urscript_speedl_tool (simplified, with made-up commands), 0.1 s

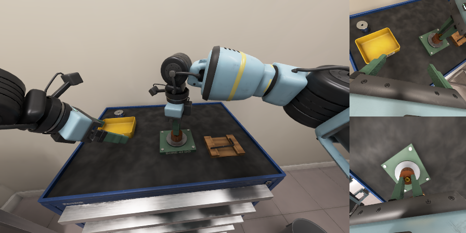R 8 283 318, 1 100 1, 24 -1 97, 19. L -188 232 254, 36 77 53, 83 0 -56, 110. Base. Head -6 35. Camera 351, 0 58 81, 100 0 0

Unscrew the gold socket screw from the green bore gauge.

right: speedl(in_tool([0.000, 0.000, 0.000, 0.00, -0.01, 2.04]), a=5)
right: rq_move(211)
left: speedl(in_tool([0.000, 0.000, 0.000, 0.00, 0.00, 0.00]), a=5)
left: rq_move(0)
set_base([0.000, 0.000, 0.00])
set_head([0.00, 0.00])
